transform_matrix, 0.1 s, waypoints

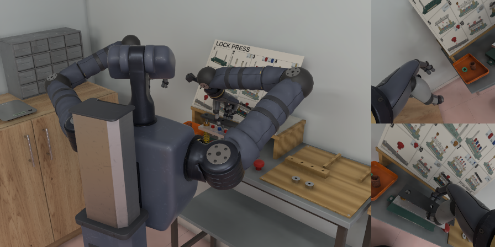R 506 -50 941, 0 0 -100, 96 -29 0, 30, tips 15 23 124, 24 68 125, 6 69 125, -10 43 56, -22 42 51. L 573 274 1001, 0 0 -100, -96 29 0, 73, tips 15 -3 124, 24 -91 126, 6 -91 125, -10 -40 66, -22 -39 59. Base. Camera -777 -562 1561, 81 42 -42, 46 -89 -1
right matrix: 0.293 0.956 0.003 0.506 0.956 -0.293 0.005 -0.050 0.005 0.001 -1.000 0.941; gripper: 0.030; thumb: 0.015 0.023 0.124; index: 0.024 0.068 0.125; middle: 0.006 0.069 0.125; ring: -0.010 0.043 0.056; little: -0.022 0.042 0.051
left matrix: -0.295 -0.956 -0.003 0.573 -0.956 0.295 -0.003 0.274 0.004 0.002 -1.000 1.001; gripper: 0.073; thumb: 0.015 -0.003 0.124; index: 0.024 -0.091 0.126; middle: 0.006 -0.091 0.125; ring: -0.010 -0.040 0.066; little: -0.022 -0.039 0.059
base: 0.000 0.000 0.000

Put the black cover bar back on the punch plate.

right matrix: 0.297 0.955 0.000 0.505 0.955 -0.297 -0.001 -0.050 -0.001 0.001 -1.000 0.934; gripper: 0.016; thumb: 0.017 0.051 0.115; index: 0.022 0.054 0.121; middle: 0.005 0.054 0.120; little: -0.021 0.040 0.052
left matrix: -0.296 -0.955 -0.001 0.573 -0.955 0.296 -0.003 0.274 0.003 0.000 -1.000 1.001; gripper: 0.074; thumb: 0.015 -0.002 0.124; little: -0.021 -0.039 0.059
